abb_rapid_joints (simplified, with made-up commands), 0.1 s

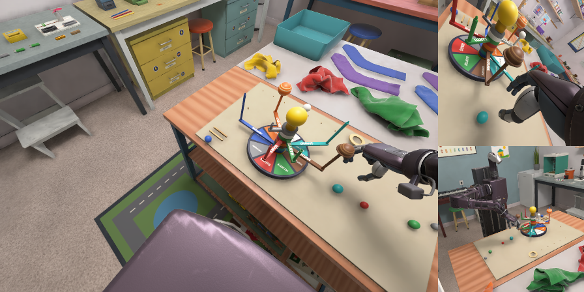R joints 102 60 -111 118 83 -42 12, 466 -142 116, 0 0 -100, 67 74 0, 39, tips 12 14 104, 20 65 105, 5 66 105, -9 33 55, -17 33 50. Torso joints 565. Base. Camera 106 39 516, 43 32 -85, 59 -80 0
MoveAbsJ [102.0,60.4,-110.5,117.7,83.1,-42.0,12.3], v10, fine, tool0;
g_MoveTo 38.8;
Set_thumb [12.4,14.0,104.1];
Set_index [20.2,65.3,105.4];
Set_middle [5.3,65.5,105.0];
Set_ring [-8.6,33.4,55.4];
Set_little [-17.4,33.0,50.0];
Set_torso [564.7];
Set_base [0.0,0.0,0.0];

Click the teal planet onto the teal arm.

MoveAbsJ [98.2,63.2,-113.9,119.5,76.6,-37.6,12.7], v300, fine, tool0;
g_MoveTo 39.4;
Set_thumb [12.5,13.6,104.1];
Set_index [20.2,65.9,105.4];
Set_middle [5.3,65.8,104.9];
Set_ring [-8.6,33.4,55.3];
Set_little [-17.4,33.2,50.0];
Set_torso [563.7];
